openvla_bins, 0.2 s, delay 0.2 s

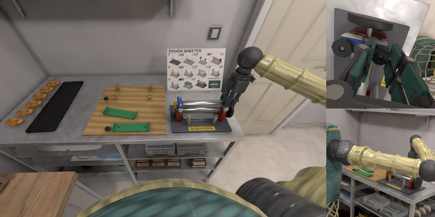R 343 -37 688, 0 70 71, -4 71 -70, 25. Base. Head -19 45. Camera 1493, 0 -70 -71

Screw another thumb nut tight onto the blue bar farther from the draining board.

128 127 128 129 82 81 85 128 128 128 128 128
